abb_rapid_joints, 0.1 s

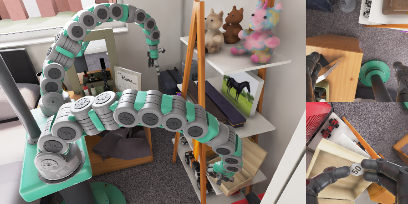R joints 16 26 8 13 16 19 -168, 707 -421 617, 7 30 -95, -61 77 20, 18, tips 0 -19 130, 12 14 131, -12 17 131. L joints 2 14 4 16 -6 24 81, 695 282 914, 0 0 -100, -7 -100 0, 126, tips 0 75 145, 12 -74 147, -12 -74 147. Camera 216 -858 1519, 30 76 -58, 91 -41 -6
T_ROB_R: MoveAbsJ [15.5,25.7,7.9,12.9,16.4,19.1,-167.8], vmax, fine, tool0;
T_ROB_R: g_MoveTo 17.8;
T_ROB_R: Set_thumb [0.0,-19.5,129.9];
T_ROB_R: Set_index [11.5,14.1,130.5];
T_ROB_R: Set_middle [-11.5,16.7,131.2];
T_ROB_L: MoveAbsJ [1.5,14.4,3.6,16.0,-5.5,24.3,81.3], vmax, fine, tool0;
T_ROB_L: g_MoveTo 126.1;
T_ROB_L: Set_thumb [0.0,75.1,145.4];
T_ROB_L: Set_index [11.5,-74.1,146.5];
T_ROB_L: Set_middle [-11.5,-74.1,146.5];

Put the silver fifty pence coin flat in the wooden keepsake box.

T_ROB_R: MoveAbsJ [22.4,28.2,1.7,8.8,20.4,21.8,-166.7], vmax, fine, tool0;
T_ROB_R: g_MoveTo 2.7;
T_ROB_R: Set_thumb [0.0,-16.1,128.2];
T_ROB_R: Set_index [11.5,12.3,129.6];
T_ROB_R: Set_middle [-11.5,11.5,128.9];
T_ROB_L: MoveAbsJ [1.5,14.4,3.6,15.9,-5.5,24.3,81.3], vmax, fine, tool0;
